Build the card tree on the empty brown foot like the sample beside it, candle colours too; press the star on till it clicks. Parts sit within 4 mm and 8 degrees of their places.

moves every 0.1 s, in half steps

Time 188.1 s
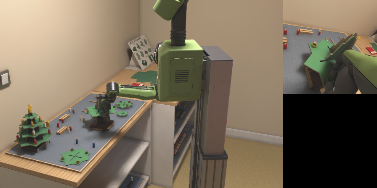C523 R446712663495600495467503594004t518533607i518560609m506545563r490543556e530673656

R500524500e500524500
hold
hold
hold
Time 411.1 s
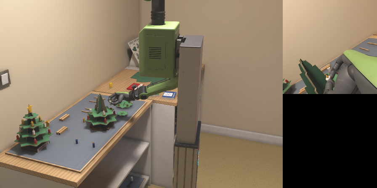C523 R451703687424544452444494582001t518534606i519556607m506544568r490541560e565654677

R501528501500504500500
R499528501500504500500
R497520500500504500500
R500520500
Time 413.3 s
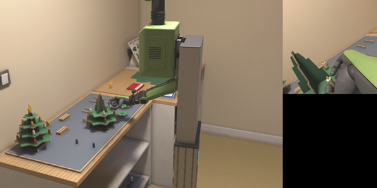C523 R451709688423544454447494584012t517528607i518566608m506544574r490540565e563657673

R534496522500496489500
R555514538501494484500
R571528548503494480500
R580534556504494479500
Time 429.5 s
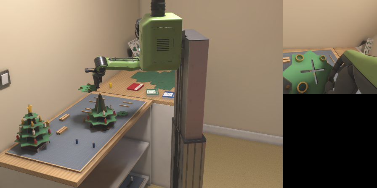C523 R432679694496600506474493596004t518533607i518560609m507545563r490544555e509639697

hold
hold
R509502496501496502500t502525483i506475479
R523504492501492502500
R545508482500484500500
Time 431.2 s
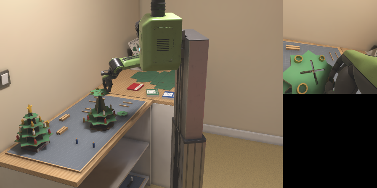C523 R448682686496600501456497590004t518533607i518560609m507545563r490544555e524629704

R500502500500504500500
R499504498498508501500
hold
R500502500
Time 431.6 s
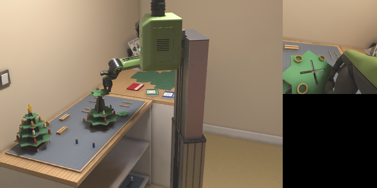C523 R448682686495600500459498591004t518533607i518560609m507545563r490544555e524631703

R500506500499500498500
R500510500
R500508500
hold
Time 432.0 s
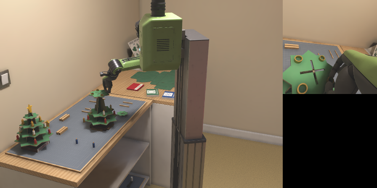C523 R448684686496600500459499591004t518533607i518560609m507545563r490544555e525631702

R500500500
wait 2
R500504500
R499508498498502501500
R499512498497502499500
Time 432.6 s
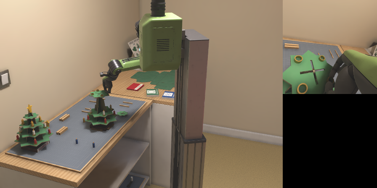C523 R448685687496600499459499591004t518533607i518560609m507545563r490544555e525632702

R500512500
R500508500
hold
hold
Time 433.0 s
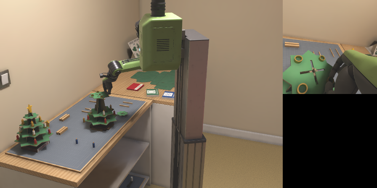C523 R448686686497600499459500591004t518533607i518560609m507545563r490544555e525633701

hold
R500504500
R500516500e501516502
R502532499e501532502
R501540497e500542500
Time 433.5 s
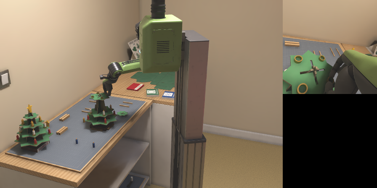C523 R448690687497600499459500591004t518533607i518560609m507545563r490544555e525636701

R499532498e500534500
R499516498
hold
hold
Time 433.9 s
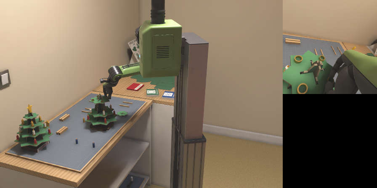C523 R448694686497600499459500591004t518533607i518560609m507545563r490544555e525640701

hold
hold
R500504500
R500516500e500516500
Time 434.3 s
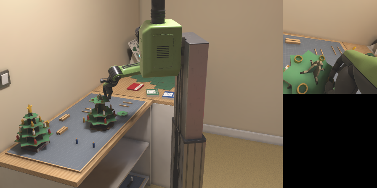C523 R448695686497600498459500591004t518533607i518560609m507545563r490544555e525640701

R500532500e501532502
R501542497e500544500
R499538498e500540500
R499526498e500526500
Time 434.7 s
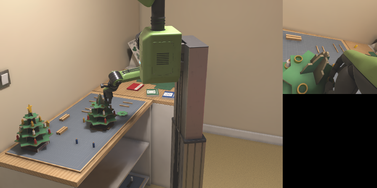C523 R448702687497600499459500591004t518533607i518560609m507545563r490544555e525648701

hold
hold
hold
hold
Rt502521488i505478484
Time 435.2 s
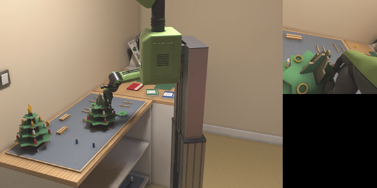C523 R448703686497600499459500591004t518533607i518560608m507545563r490544555e525649701

Rt501509496i502491495
Rt500499500i500501500
Rt500498500i500502500
Rt500497500i499504500
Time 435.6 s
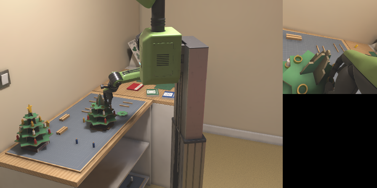C523 R448703686497600499459500591006t518532607i519561609m507545563r490544555e525649701

Rt500496500i499504500
Rt499494499i499506499m500499505r500498504
Rt499497499m500499506r500497506
Ri500502499m500500506r500498507
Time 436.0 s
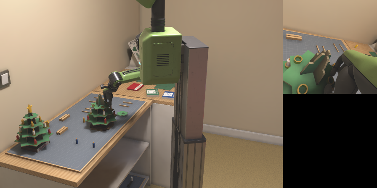C523 R448703686497600499459500591014t517526607i517567608m507544566r490542559e525649701

Rm500500506r500499506
Rm500500506r500499505
R500490500
R503478501503500501500
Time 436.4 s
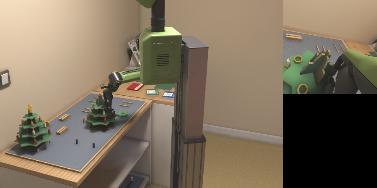C523 R448702686497600499460500591014t517526606i518567608m507544573r490540565e525649701

R510466509508500503500
R517462523512500503500
R500466548519502503500
R475476572524504500500
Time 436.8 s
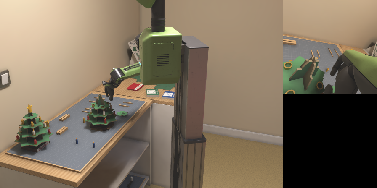C523 R450695692494600507460491591014t517526606i518567608m507544574r490540566e523640708

R462492591526508495500
R460506598525512491500
R473522602520514487500
R486536602515516485500
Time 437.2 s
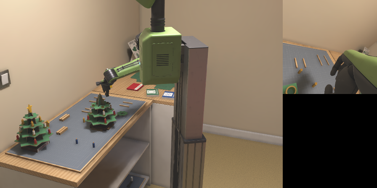C523 R443696712501597524466478591014t517526606i518567608m507544574r490540566e516638711

R497548602512518482500
R502554600508520479500
R511562589503520477500
R520568574499518478500
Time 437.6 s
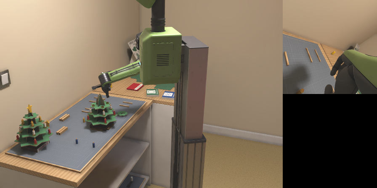C523 R443706730517594528474477594014t517526606i518567608m507544574r490540566e511644707

R523566553495516483500
R522558534494512487500
R516544517494508492500
R510528509496504495500
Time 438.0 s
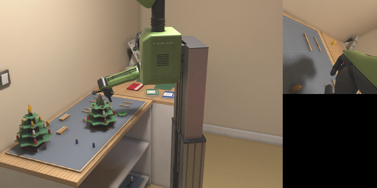C523 R448719740531592522482483597014t517526606i518567608m507544574r490540566e507650702

R505514502
R503504501499500498500
R502500499
hold
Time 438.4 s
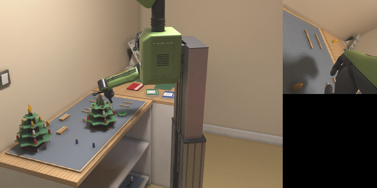C523 R449721740533592521482485597014t517526606i518567608m507544574r490540566e507651701

R499498498
R499490498e500490500
R500474500e500474500
R500458500e500460500
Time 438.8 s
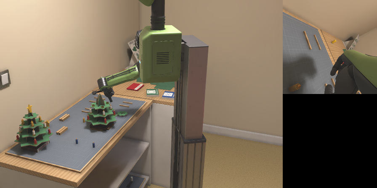C523 R449718740533592521482485597014t517526606i518567608m507544574r490540566e507649701

R502454499e500454500
R502460499e500460500
R502476499e500474500
R500492500
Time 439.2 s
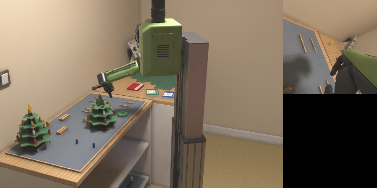C523 R449711740533592521482485597014t517526606i518567608m507544574r490540566e507641701

hold
hold
hold
hold
B500500505
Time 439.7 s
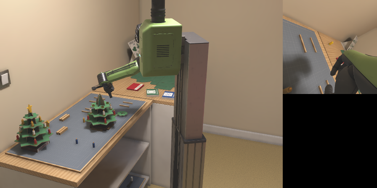C523 R449711740533592521482485597014t517526606i518567608m507544574r490540566e507641701

R500500500 B500500517
B500500534
R497500497 B500500550
B500500563
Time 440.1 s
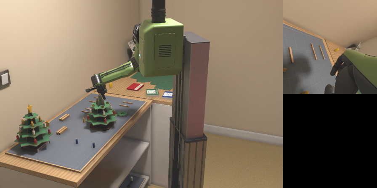C523 R434711731530592524472485595014t517526606i518567608m507544574r490540566e498641698

R497498497500500500500 B500500571
B500500573
B500500571
B500500565
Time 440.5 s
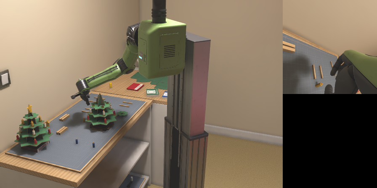C523 R412711710526592529455485588014t517526606i518567608m507544574r490540566e479641689

B500500556
B500500541
B500500525
R502500502
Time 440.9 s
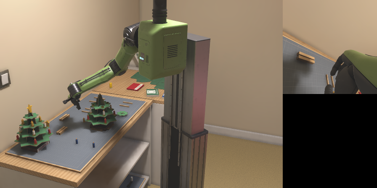C523 R399711694522592532444485582014t517526606i518567608m507544574r490540566e468641682

R504500504
hold
hold
hold
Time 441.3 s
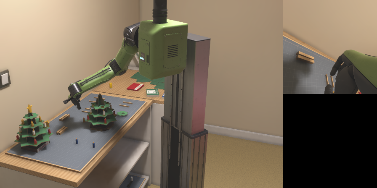C523 R399711695521592532444484582014t517526606i518567608m507544574r490540566e468641682

R504510500500502498500
R512522504498504496500
R522544508496508490500
R530558508496512486500
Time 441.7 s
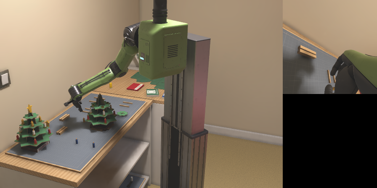C523 R402717696527592530447489584014t517526606i518567608m507544574r490540566e468643680

R534562504494514486500
R532554500494510488500
R524538498496506490500
R516524498498504494500
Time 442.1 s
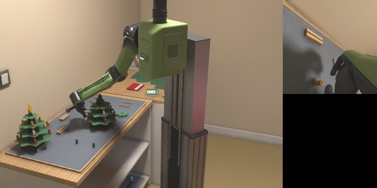C523 R409727696537590525452496588014t517526606i518567608m507544574r490540566e467648674

R506510500
hold
R500500500500500500500
R500500498
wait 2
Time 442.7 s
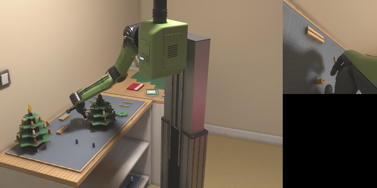C523 R409728695537590524453496588014t517526606i518567608m507544574r490540566e467648673

R500508500498502500500
R500516502
R500526502496504500500
R500530502494504500500
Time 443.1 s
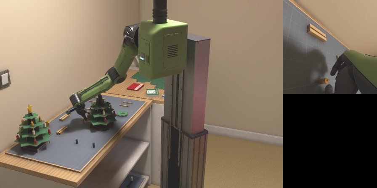C523 R409732696538590521455498589014t517526606i518567608m507544574r490540566e466649671

R500528500
R500518498496502500500
R500510498
hold
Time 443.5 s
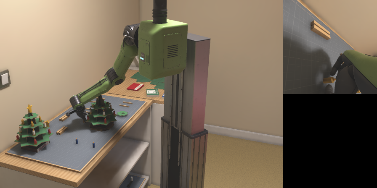C523 R409736695538591518456500590014t517526606i518567608m507544574r490540566e464650668

hold
Rt501504500i500496500
Rt500505500i500495500
hold
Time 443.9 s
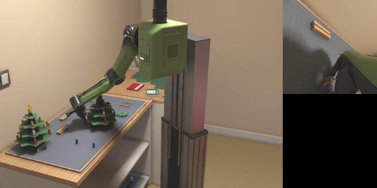C523 R409736695538591518456500590009t517530606i518563608m507544574r490540566e464650668

Rt500503500i500495500
Ri500495500
Ri501495500
Rt500502500i500495500
